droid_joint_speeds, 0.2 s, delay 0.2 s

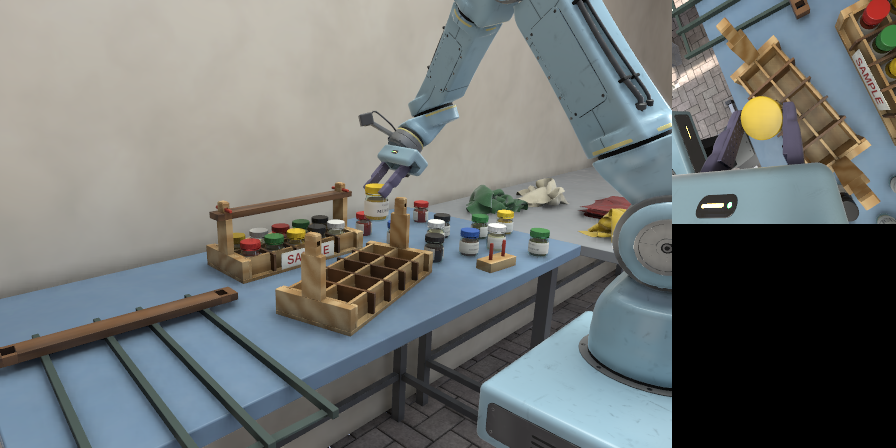R joints -10 27 -29 113 -91 -79 -110, 538 42 212, 19 68 -71, 96 -26 0, 44. Torso joints 519. Base. Camera -93 696 383, 72 -64 -26, -67 -75 0

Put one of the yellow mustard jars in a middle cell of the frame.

[0.09, 0.32, 0.10, 0.11, 0.25, 0.13, -0.50, 0.52, 0.000, 0.000, 0.000, 0.00]
